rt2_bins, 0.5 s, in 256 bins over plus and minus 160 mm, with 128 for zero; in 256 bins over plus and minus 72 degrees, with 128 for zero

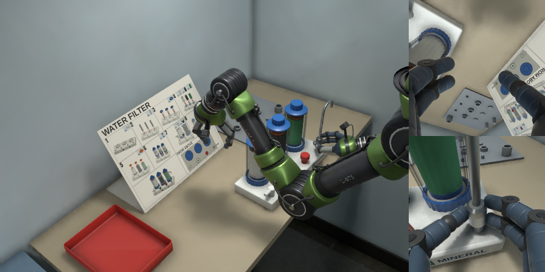R 450 -127 872, 92 -16 -35, -15 -99 4, 15, tips 0 -16 144, 12 16 146, -12 15 146. L 611 227 1015, 4 -21 -98, 90 43 -6, 49, tips 0 34 146, 12 -33 146, -12 -32 147. Base. Camera -61 941 1774, 57 -56 -60, -73 -68 -6

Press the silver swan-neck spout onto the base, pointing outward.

0 129 128 124 127 129 126 255 128 128 128 128 128 128 128 128 128 128 128 128 128 128 128 154 128 128 128 128 128 128 128 128 128 128 128 128
